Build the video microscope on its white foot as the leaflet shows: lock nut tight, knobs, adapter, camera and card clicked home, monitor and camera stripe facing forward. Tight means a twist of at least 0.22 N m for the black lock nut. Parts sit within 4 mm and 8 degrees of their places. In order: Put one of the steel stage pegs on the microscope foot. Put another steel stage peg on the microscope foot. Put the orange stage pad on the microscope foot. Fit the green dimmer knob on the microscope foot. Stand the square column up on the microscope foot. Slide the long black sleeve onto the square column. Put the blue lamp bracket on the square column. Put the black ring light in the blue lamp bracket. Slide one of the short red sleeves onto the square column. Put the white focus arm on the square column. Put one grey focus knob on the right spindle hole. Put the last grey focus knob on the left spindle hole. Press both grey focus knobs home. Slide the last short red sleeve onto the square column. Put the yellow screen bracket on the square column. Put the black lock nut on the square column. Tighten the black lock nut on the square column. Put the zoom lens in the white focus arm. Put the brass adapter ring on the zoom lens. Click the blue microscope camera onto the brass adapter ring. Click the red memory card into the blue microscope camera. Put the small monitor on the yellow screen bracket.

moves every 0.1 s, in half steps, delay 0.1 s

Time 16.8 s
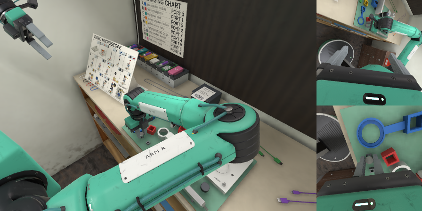C543 R478657368500600500577500563021e536570303 L406563387562575478556438446110e298572419

hold
R500496496
R500484496
R502470498
R513452491
R530440481
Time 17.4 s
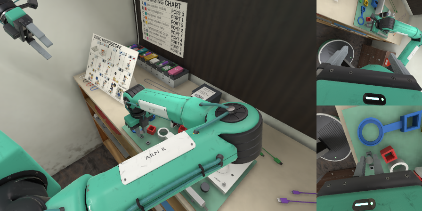C543 R479652368500600500577500563021e536569302 L406563387562575478556437446110e298572419

R564450461e522484423
R595468446e529496394
R608486437e527512387
R610498437e521522389
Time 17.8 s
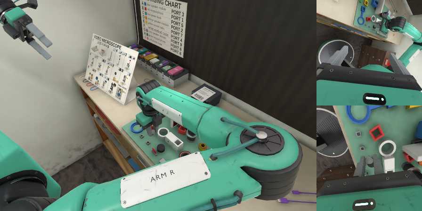C543 R495643359500600501577500563021e541566284 L406563387562575478556437446110e298572419

R608502439e513526394
R608504439e506526401
R610504438e501528407
R610502438e495526416
